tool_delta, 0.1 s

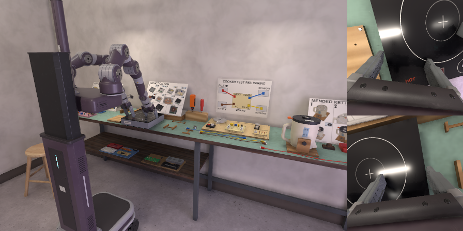R -189 499 1623, 20 86 47, 90 3 -44, 94. L -375 507 1666, 29 95 10, 68 -13 -73, 94. Base. Camera 575, 0 29 96, 100 1 0

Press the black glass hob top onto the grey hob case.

R498491503504498500499 L503507506496499503499 B500500500
